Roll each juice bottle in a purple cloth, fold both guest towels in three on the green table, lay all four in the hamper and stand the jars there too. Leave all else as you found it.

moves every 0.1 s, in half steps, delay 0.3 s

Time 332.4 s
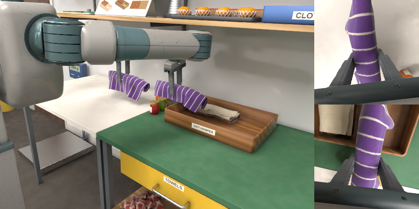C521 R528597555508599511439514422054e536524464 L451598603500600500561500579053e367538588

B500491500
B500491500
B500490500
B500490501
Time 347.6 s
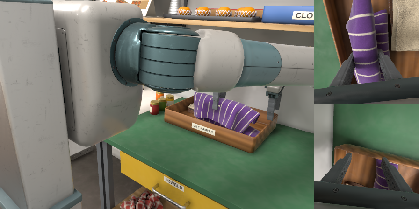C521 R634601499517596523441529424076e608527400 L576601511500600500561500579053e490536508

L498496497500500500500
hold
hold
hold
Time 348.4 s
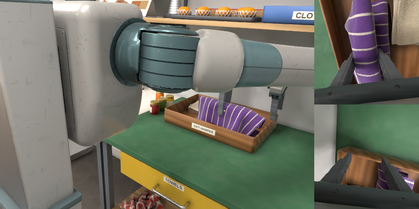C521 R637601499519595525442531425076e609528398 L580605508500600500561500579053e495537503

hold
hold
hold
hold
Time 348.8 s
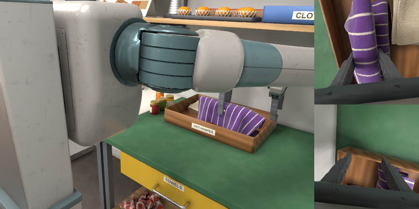C521 R637601499519595525442531425076e608528399 L580604508500600500561500579053e495537503

L502520499
L506542498
L505556497
L499554496
L484546484
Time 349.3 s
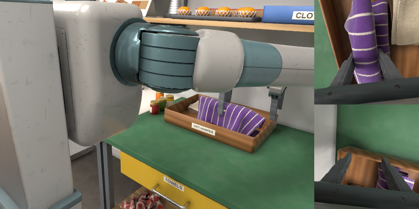C521 R636601499519595525442531425076e608528399 L580605508500600500561500579053e495537502

L473540470
L468538464
L470540467
L479542476
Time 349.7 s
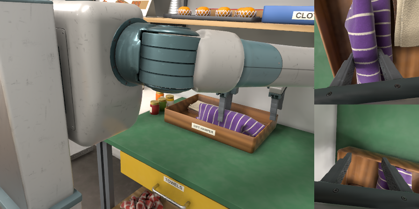C521 R636601499519595525442531425076e608528399 L581615507500600500561500579053e494544501

L484540484e497522495
L490532492e502514492
L494524495e503510491
L496516498e505508489
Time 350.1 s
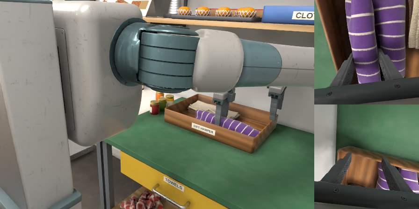C521 R636601499519595525442531425076e608528399 L577622502500600501561500579053e491550502

L496512498e506506491
hold
L497502499
hold
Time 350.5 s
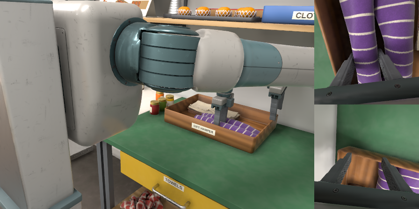C521 R636601499519595525442531425076e608528399 L576627501500600500561500579053e491551502

hold
L497500499500500500510
L497500499500500500507
hold
hold
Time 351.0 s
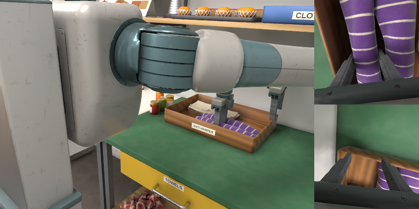C521 R636601499519595525442531425076e608528399 L576627501500600500561500579053e491551502

L494496499
L494492499
L497470499500500500503
R497496499 L498446501
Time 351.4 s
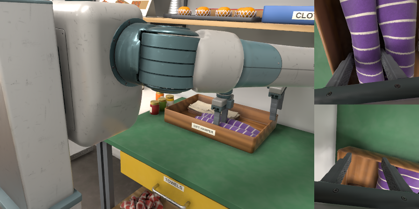C521 R636601499519595525442531425076e608528399 L576628501500600500561500579063e491551501

L498426501
L496418501
L490420507
L483422514500500500503
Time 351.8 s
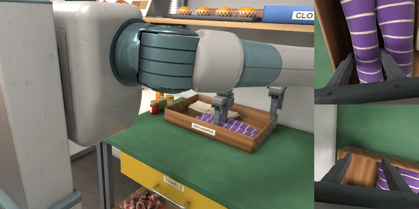C521 R636601499519595525442531425076e608528399 L576624501500600500561500579063e491550502

L476426519
L477430520
L483450514
L488472508
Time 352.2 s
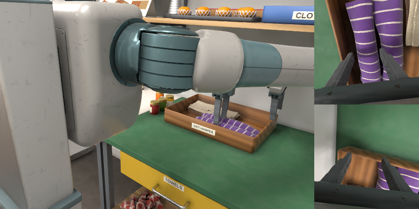C521 R636601499519595525442531425076e608528399 L575610503500600500561500579066e489543507

hold
hold
hold
hold
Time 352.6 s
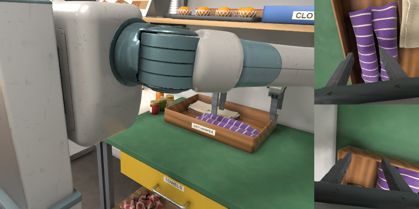C521 R636601499519595525442531425076e608528399 L573603505500600500561500579066e487540509

B500507500
B500519500
B500532499
B500544500
B500553500
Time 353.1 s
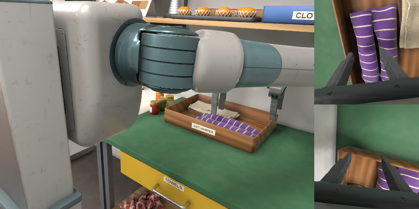C521 R635601500518595525441531425076e606528401 L572603506499600501561500579066e485540512

B499558500
B499561500
B500561500
B500557499
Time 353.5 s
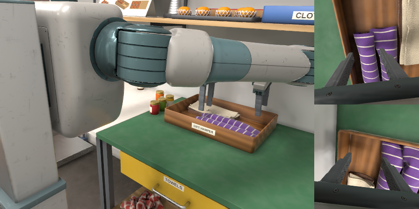C521 R621601511519595525442531425076e593528411 L558603517500600500561500579066e472540522

B500550500
B500541500
B500529500
R501498494500500500500 B500516500
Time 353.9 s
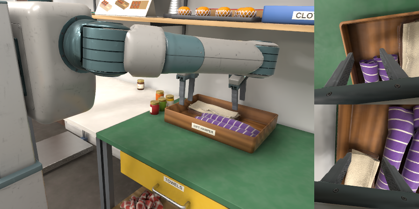C521 R600601527519595525441531425076e573528426 L537603533500600500562500579066e452540537

hold
hold
R501500497
hold
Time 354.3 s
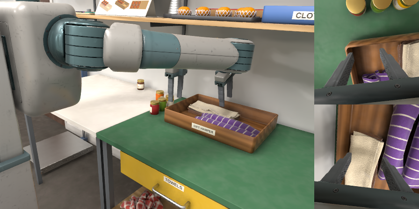C521 R589601536519595524442531425076e562528435 L526603542500600500562500579066e441540546

hold
R475494512498486494500 L476496533506510501500
R457496519498472487500 L461496560512518504503
R441496528498462482500 L448496586518526505500
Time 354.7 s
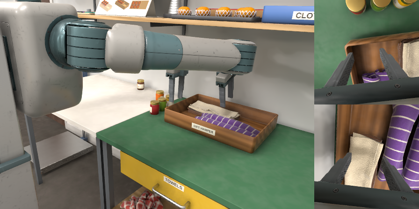C521 R590601535519595525441531425076e562528435 L527603541500600500562500579066e441540545

R433494533496458481500 L440494597521528505500
R430494536496456481500 L439494599521530505500
R431494537496456481500 L439494599521530505500
R432496534496456481500 L440494601521530505500
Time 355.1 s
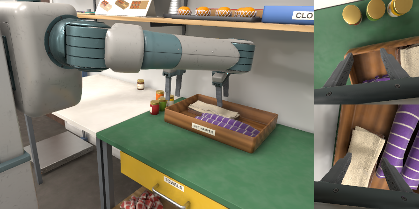C521 R585601537521594526452533419076e562528435 L522603548498600506568497574069e438539549

R432496534496456481500e488494528 L442492600521530505500e448482540
R432494534496456481500e489492530 L440494601521530505503e449478539
R430494536496454481500e487494531 L441494598521530505500e444480538
R431494537496454481500e485496532 L439494599521530505500e443486537
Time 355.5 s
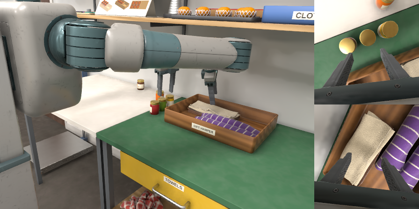C521 R575601543524592530477535409076e561527438 L513602564498598517579491561069e429537556

R430496536496456481500e483496536 L442492600521530505500
R430496536496456481500 L442492600521530505500
R430496536498456482500 L444494599522530507503
R432498534496456481500 L445496600522530507500
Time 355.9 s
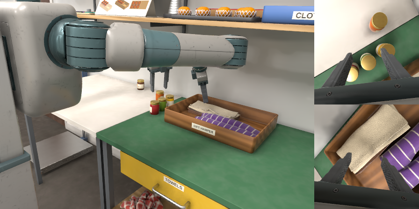C521 R563600550527590535508534406076e558525444 L503601582499595530589488543072e417533564

R433498536496456481500 L445502600522530507500
R434500535498456479500 L446504602521530505500
R434500535498456482500 L446506602521530505500
R436500534496456481500 L448506601521530505500
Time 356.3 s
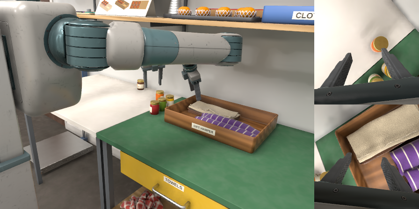C521 R552600556527588540534530411076e556525449 L494601599501591541596487526075e407532569

R434500535496456481500 L448506601521530505503
R434500535498454479500 L448506601521530505500
R434502535496454481500 L448504601521530505500
R434502535498456482500 L449504600521530505500
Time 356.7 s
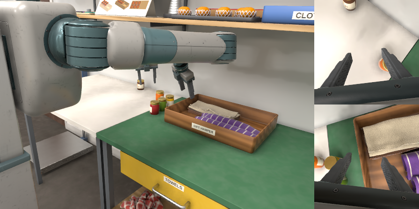C521 R542600561526586545558523422076e553524454 L486602615506586550599488508077e396532573

R436500534498456482500e474492537 L449506600521530505500
R436502534496456481500e473492538 L449506600521530505500
R435502532498456479500e471492539 L449504600522530504503e452502508
R433502533496456481500 L451506599522532504500e453504505
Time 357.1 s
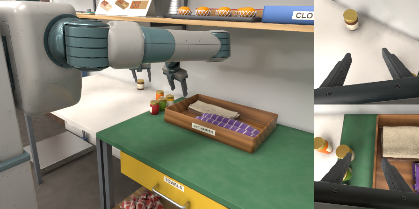C521 R532601567524584549576516436076e550524458 L478603630512581557599491492078e388532574

R438500533498458482500 L453502595521530505500
R454500522498470487500 L465502565515522504500
R475500510500482493500
R491498501 L493498512
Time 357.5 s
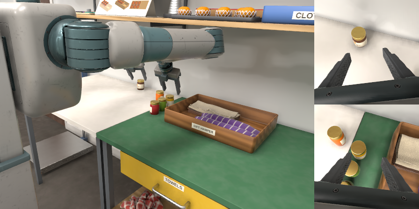C521 R522602572520582553590506457076e546522464 L470605647519575564597496475081e379533576

hold
hold
hold
hold
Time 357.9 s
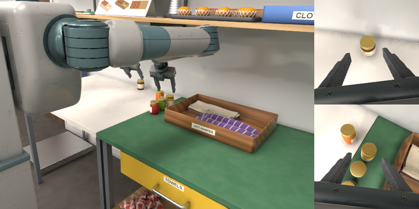C521 R516602576518582555595500469076e543521467 L466606655524571566594500466081e375533576

hold
L499496496
hold
hold
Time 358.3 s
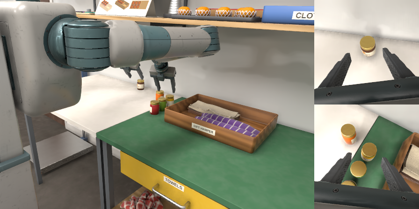C521 R516602576518582555595500470076e543521467 L466606655524571566594500465081e375533576

hold
hold
L501496497
R504498495 L504496495
hold
R504500495
L502498496
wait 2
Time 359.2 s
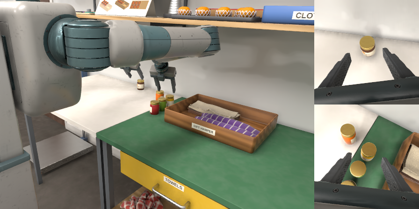C521 R517602575518582555595500469076e543521466 L466606655524571566594500466081e375533576

hold
R507522514 L510516518500500500497
R514546531 L518536536
R519568545 L526552552
R521574549500500500497 L528558559
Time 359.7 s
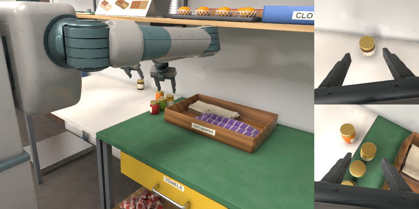C521 R517602575518582555595500469076e543522467 L466606655524571566594500466079e376534576

R519568545 L524554554
R514558539 L520546547502500499496
R514552534 L516542542
R510548529 L516538538
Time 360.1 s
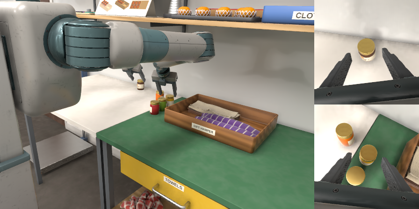C521 R520613583517582554595500470073e538530472 L470615664524572566594500465078e388540573

R509534520 L510528525
hold
hold
R499498498502500499494 L497496495503498501494
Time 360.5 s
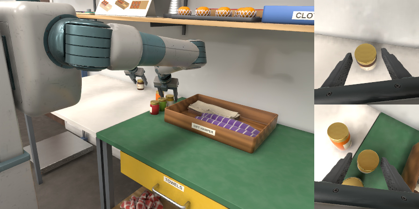C521 R522621588517582555595500470073e533535475 L473621671525572565594499465074e398545570

R498498497
R498500497500500500500
L498496494500500500500
R501498497
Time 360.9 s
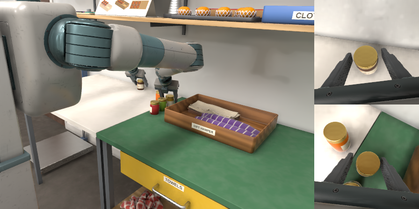C521 R522623590518582555595500470067e532537476 L474623673524571566594500466068e403547567

hold
R501496497500500500497 L498494494500500500497
hold
R499498496500500500494 L498494494500500500494
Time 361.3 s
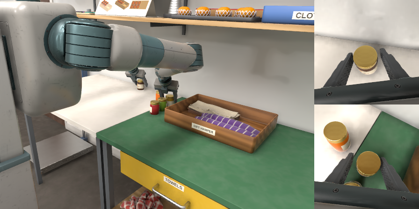C521 R522623590518582555595500470067e532537476 L474624673524571566594500466068e404547567

L497496492
hold
hold
hold
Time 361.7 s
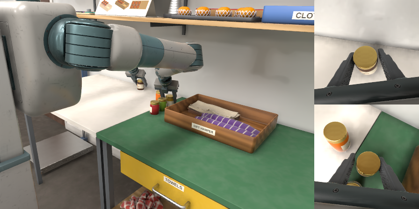C521 R522623590517582555595500470058e532537476 L474623673524571566594500466059e404548567

R501498497500500500494 L498494494500500500494
hold
R499496498500500500494 L498494494502500499494
hold
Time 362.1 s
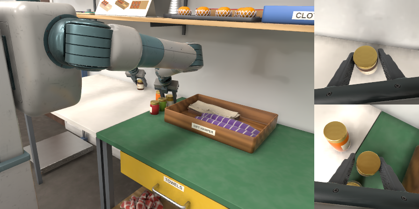C521 R522623590518582555595500470058e532537476 L474624673524571566594500466059e404548567

R499496498500500500494
L497496492500500500500
L497496492500500500494
hold
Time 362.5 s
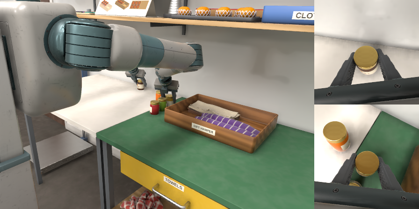C521 R522623590518582554595500469051e532537476 L474623673524571566594500466051e404548567

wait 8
R499476496 L497474492
R499452496 L497450488
R505422494503502501500 L500422476500502500500
R510400490503504501500 L502404460500504500500
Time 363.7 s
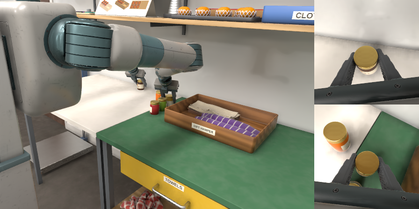C521 R522623590517582554595500469051e531537476 L474623673524571566594500466051e403547567

R518388488500506500500e519430492 L506394448500506500500
R524388486500506500500 L513396441500508500500
R545416474500508500500 L529422429500508500500e471450515
R572450460500510500500 L546450415500508500500
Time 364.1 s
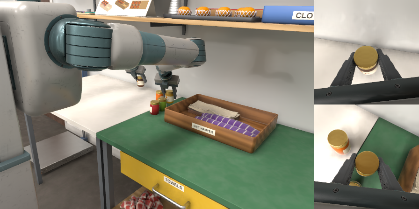C521 R523614590518582555595500469051e534531475 L474615670525571566594500465051e396541571

R592478450500512500500 L560472403500508500500
R601488446500512500500 L567480399500510500500
R600490444500512500500 L566484397500510500500
R599490442500512500500 L566486397500510500500
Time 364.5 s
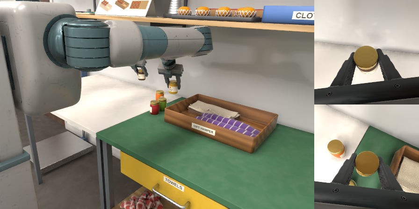C521 R531600586521582554593500464051e541521469 L479601658528571565592500461051e387532575

R599490442500512500500 L566486397500510500500
R600492441500512500500e535496452 L567486396500510500500
R602492443500512500500 L568486398500510500500
R602492443500514500500 L567486399500510500500e545494488
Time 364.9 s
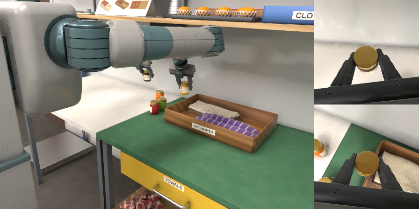C521 R546599578524582553591500458051e547521462 L489599645531571564590500457051e389531575

R602490443500514500500 L567484399500510500500
R600490444500514500500 L566486397500510500500
R600492441500512500500 L567490392500510500500
R602496440499512498500 L569494388500510500500
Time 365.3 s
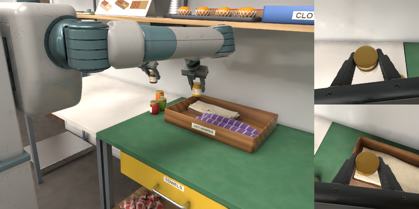C521 R564598569528582550587500451051e554519451 L501598627535571562587500451051e396530573

R602498440499512498500 L573498383500510500500
R602498440502512499500 L573498383500510500500
R604498439502514499500e516504463 L574500382500510500500
R601498439502514499500 L573498383500510500500
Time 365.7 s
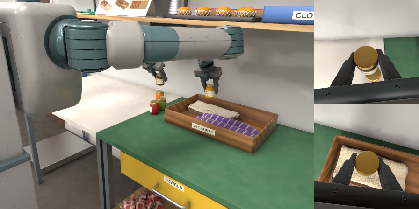C521 R579597561531582548584500446051e558520445 L511597612537571560585500447051e402530571

R601498439499514498500 L574498382499510498500
R601498439499512498500 L573498383499510498500
R601498439500512500500 L573500383499510498500
R601498439500512500500 L571500384500512500500e583506448
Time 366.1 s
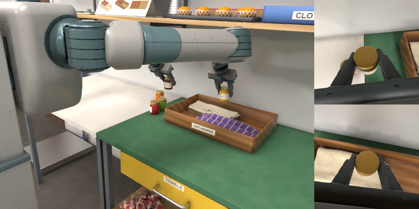C521 R596598552534582547580501440051e561520438 L524597594541571558582500443051e413531566

R601498439500514500500 L572500381500512500500
R599500442501512497500e502516499 L569500385500510500500
R588512448501510497500 L562512400
R572522456501508497500 L553524421500504500500
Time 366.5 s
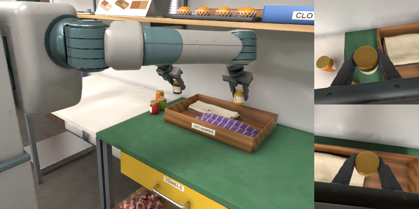C521 R613598542537582544576501435051e563522433 L536597575544571555578500438051e425532560

R545520470 L536522449
R523510484
R505500494500502500500
hold
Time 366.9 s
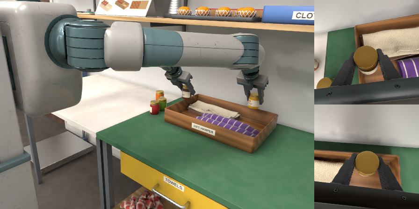C521 R629601533540582542572500430051e563525431 L548600557546571553576500435051e439535549

hold
hold
hold
hold
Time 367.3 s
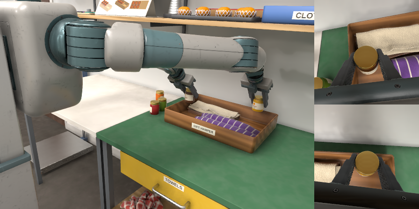C521 R631602532540582541571500430051e563526432 L550601555546571553575500434051e440535548

R493494500 L494498499
R490492500 L493498500
hold
L494496502
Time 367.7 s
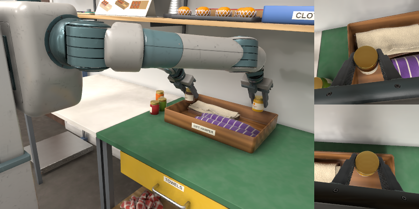C521 R631602532540582541571500430051e563526432 L550601555546571553575500434051e440535548

R494494499
hold
hold
R499534498 L501538494
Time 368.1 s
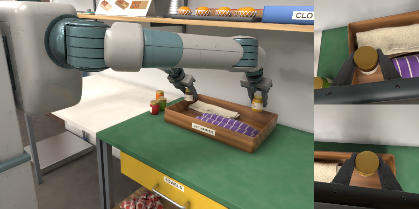C521 R631602532540582541571500430051e563526431 L549602555546571553575500434051e439535548

R502572496 L504578492
R501598494 L504604492
R499598496 L502600496
R498570497 L498572497
R495542496 L495544496
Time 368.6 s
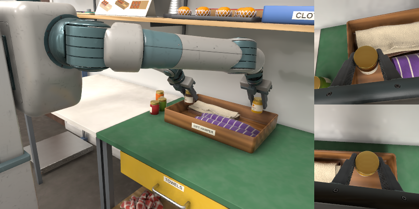C521 R631606532540582541571501430051e563529433 L550607555546571553575500434051e440539547

R493520497 L496522498
R493512497 L496514498
R496506498 L497508499
hold
